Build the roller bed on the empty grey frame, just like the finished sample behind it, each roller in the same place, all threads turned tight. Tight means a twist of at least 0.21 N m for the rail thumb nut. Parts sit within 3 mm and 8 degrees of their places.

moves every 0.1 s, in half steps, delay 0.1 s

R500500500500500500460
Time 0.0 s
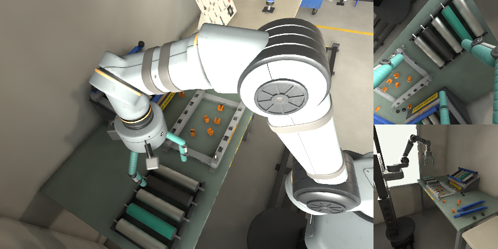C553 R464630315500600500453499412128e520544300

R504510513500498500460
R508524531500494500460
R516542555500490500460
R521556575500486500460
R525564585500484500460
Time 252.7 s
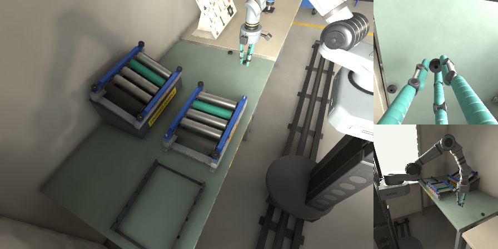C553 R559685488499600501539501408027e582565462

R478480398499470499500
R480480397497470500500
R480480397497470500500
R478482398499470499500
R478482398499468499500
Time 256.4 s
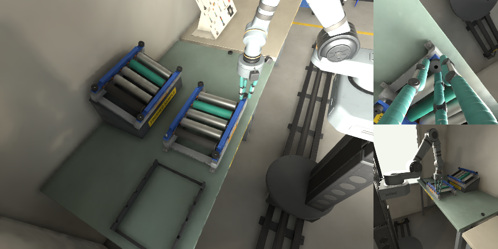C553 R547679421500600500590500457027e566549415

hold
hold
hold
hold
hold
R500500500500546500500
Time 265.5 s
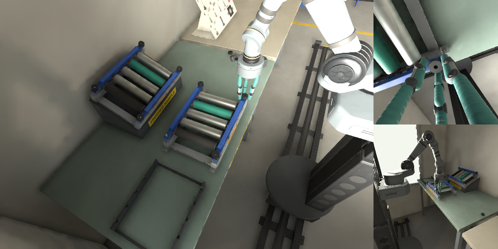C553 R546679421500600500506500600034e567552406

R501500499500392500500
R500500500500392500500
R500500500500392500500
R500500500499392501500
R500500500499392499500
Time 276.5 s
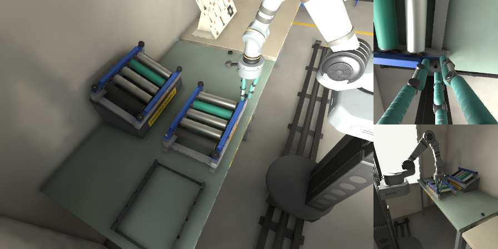C553 R547680421500600500473500596027e566552407

R499502501501602499500
R499502501500562500500
R499500501500522500500
hold
hold
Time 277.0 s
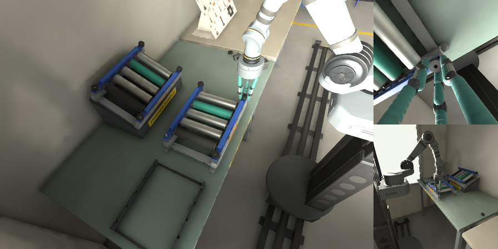C553 R547680421500600500532500595027e566553406

R500500503501498499510
R500500503501488499507
R499500501500450500500
R500502500500412500500
R501502499500394500500
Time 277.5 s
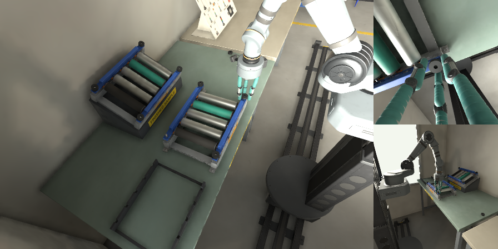C553 R546680421500600500507500600034e566552406

R501500499500392500500
R500498500500390500500
R500500500499390499500
R500500500499390499500
R500500500497392500500
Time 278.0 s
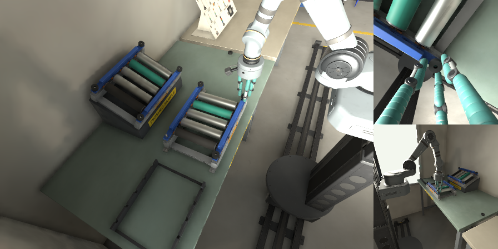C553 R547680421500600501417500556034e565551408

R500500500497392500500
R500500500500392500500
R500500500500390500500
R500500500499392501500
R500500500497392500500
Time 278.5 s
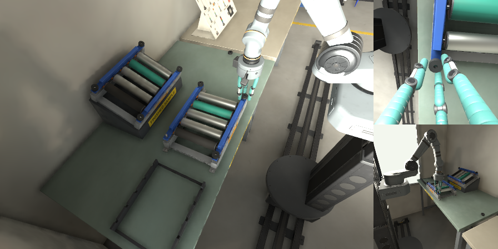C553 R546680421500600501410500457034e564550411

R501500501499392499500
R500500500500392500500
R500500500500390500500
R500500500499390499500
R500502500499392499500
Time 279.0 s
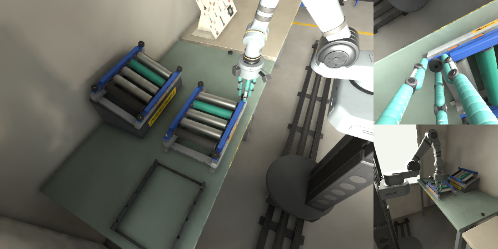C553 R547680421500600501491501400034e564550413

R500502500500392500500
R501500499500392500500
R500498500499390499500
R500500500499390499500
R500502500499392501500
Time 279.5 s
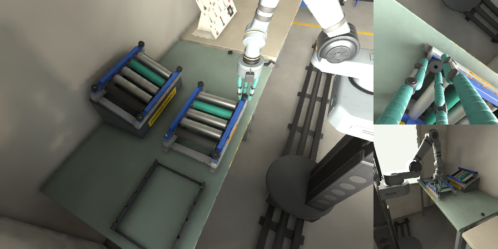C553 R546680421500600501581500442034e564550415

R500500500499392501500
R500500500500390500500
R500500500500400500486
R500500500499440499500
R500500500500488500500
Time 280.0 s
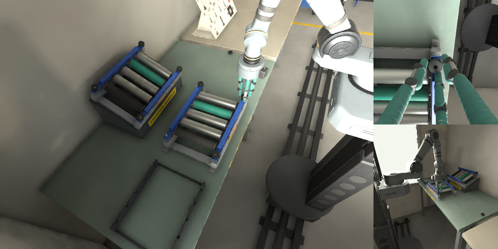C553 R547680421500600500594500533033e566550416

R500500500500546500500
R501500501500588500500
R501500501500604500500
R501500501500606500492
R500500500500606500500
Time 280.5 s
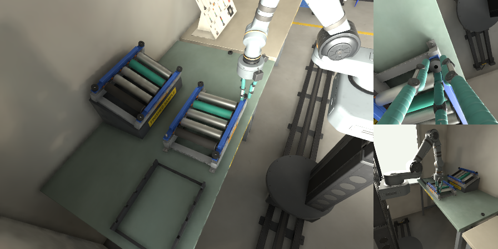C553 R546680421500600500596500473027e565550416

R500500500500606500500
R500500500500604500500
R500500500500606500500
R500500500500606500500
R500500500500606500500
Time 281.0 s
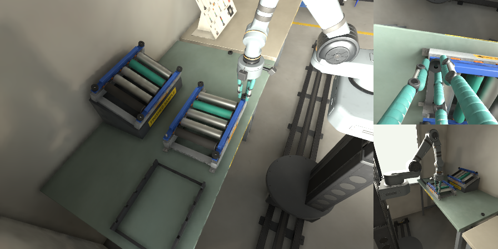C553 R547680421500600500528500404027e564550415

R500500500500606500500
R500500500500606500500
R500500500500606500500
R500500500500606500500
R500500500501606499500
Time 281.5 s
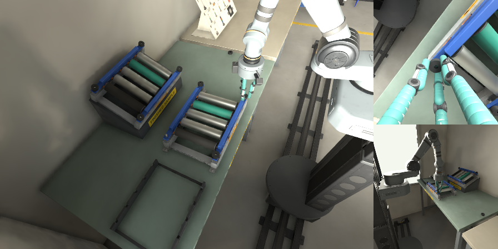C553 R547680421500600500434500425027e564550413

R499500501501604499500
R499500501500606500500
R499500501500606500500
R499500501500606500500
R499500501501604501500
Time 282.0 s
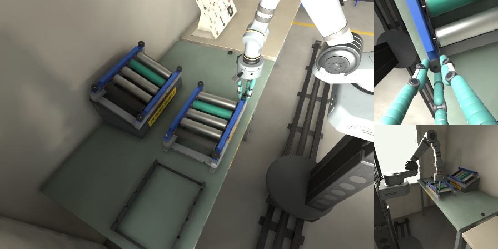C553 R547680421500600500401500516027e564551411

R499500501501604501500
R499500501500602500500
R500500503501586499500
R500500503501566499500
R500500503501556499500
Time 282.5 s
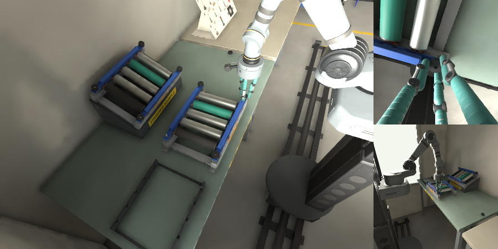C553 R547680421500600500451500587027e565552409

R501500501501550499500
R501500501501532501500
hold
R501500501501504499500
hold
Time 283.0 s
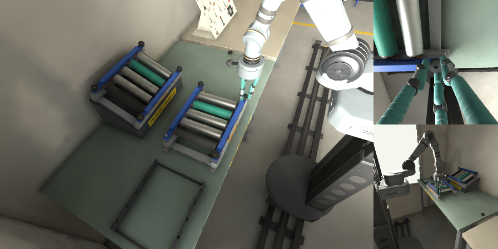C553 R547680421499600500477500597027e565552408

hold
R501500501500502500510
R501500501500502500507
hold
hold
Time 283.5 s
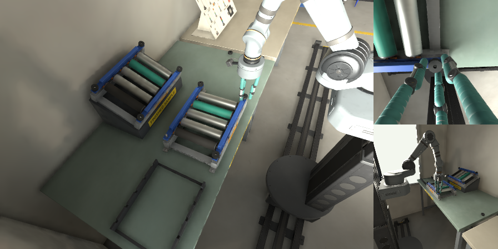C553 R547680421500600500479500598035e565552408

R499498499
R499482501
R501466510500498500507
R503464540501496501500
R501474572504496501500
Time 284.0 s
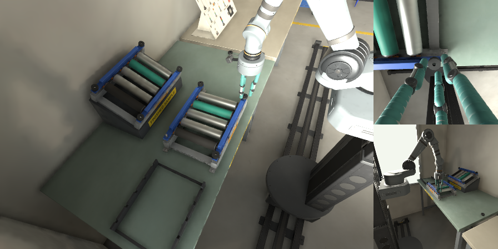C553 R547675423500600501478499597037e568549406

R502492593504496501500
R501504603504496501500
R502510607504496501500
R502510605506494503500
R502510605506494503500
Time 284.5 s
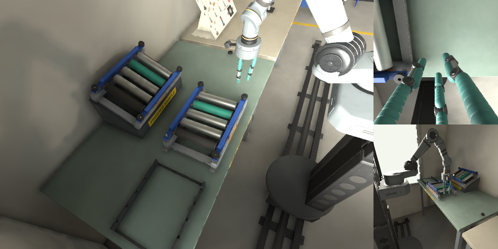C553 R547674450498600504474495596041e571551421

R502510605506496503500
R501510606507496504500
R502510605507496504500
R502510605506496503500
R502510605506494503500
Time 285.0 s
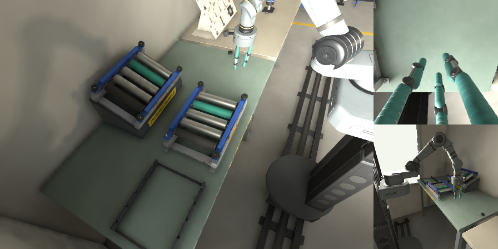C553 R547677478495600509470490595041e573558439

R501510606507494504500
R502510605507496504500
R502510605506496503500
R501510606506496503500
R501512606507496504500
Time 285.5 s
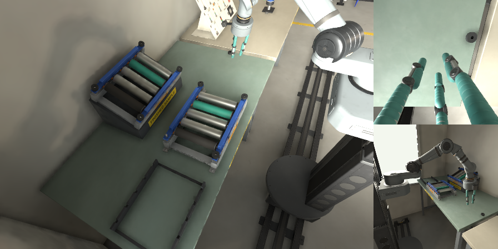C553 R547680508493599512465486593041e576570457

R501514603507494504500
R499522593507496504500
R497532579507496504500
R495534549
R494528523
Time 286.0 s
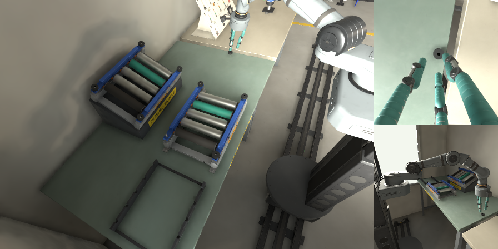C553 R547686532490598516462481590041e580587472

R494516506
hold
hold
hold
R496520504501500501500
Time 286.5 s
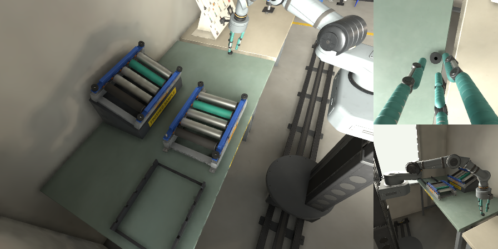C553 R547689534489598517462480590041e580593474

R491540508501500501493
R491544508
R494532508
R497516503
R500504500
